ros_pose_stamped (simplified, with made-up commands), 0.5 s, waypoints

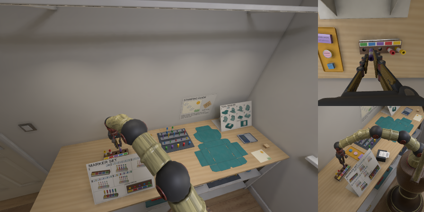R 735 278 146, 0 0 -100, 9 100 0, 15. Base. Camera 63 166 1015, 75 -28 -60, -35 -94 1
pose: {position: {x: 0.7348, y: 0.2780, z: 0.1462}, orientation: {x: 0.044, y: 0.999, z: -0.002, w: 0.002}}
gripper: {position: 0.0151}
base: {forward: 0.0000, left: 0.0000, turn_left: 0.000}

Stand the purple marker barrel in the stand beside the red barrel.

pose: {position: {x: 0.7402, y: 0.3205, z: 0.1430}, orientation: {x: 0.041, y: 0.999, z: 0.002, w: 0.003}}
gripper: {position: 0.0003}
